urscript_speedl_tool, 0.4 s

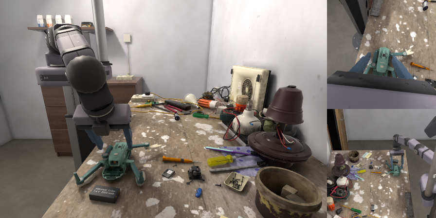R -152 268 477, -2 85 53, 100 0 4, 81. Camera 1095, 0 30 95, 100 0 0

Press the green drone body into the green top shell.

speedl(in_tool([0.041, 0.001, -0.067, 0.00, 0.00, 0.00]), a=5)
rq_move(93)
